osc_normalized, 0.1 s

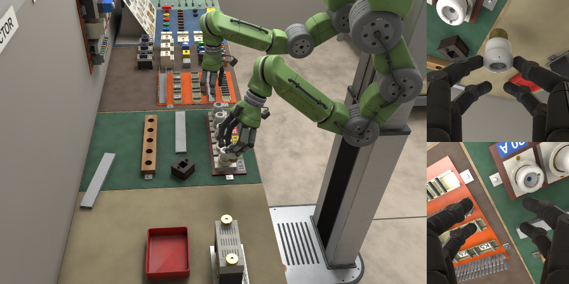R 431 -198 113, 0 0 -100, 39 92 0, 60, tips 19 -38 147, 18 38 147, -18 38 147, -18 -38 147. L 412 193 154, 42 23 -88, -48 88 0, 32, tips 18 24 147, 18 -24 147, -18 -15 144, -18 16 145. Base. Camera 549 1083 927, -8 -76 -64, -100 8 2

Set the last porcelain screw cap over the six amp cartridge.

[0.000, 0.000, 0.000, 0.000, 0.000, 0.000, 0.04, 0.000, 0.000, 0.000, 0.000, 0.000, 0.000, 0.000, 0.000, 0.000, 0.000, 0.000, 0.000, 0.012, -0.126, 0.001, -0.001, -0.010, -0.090, 0.73, 0.000, 0.000, 0.000, 0.000, 0.000, 0.000, 0.000, 0.000, 0.000, 0.000, 0.000, 0.000, 0.000, 0.000, 0.000]
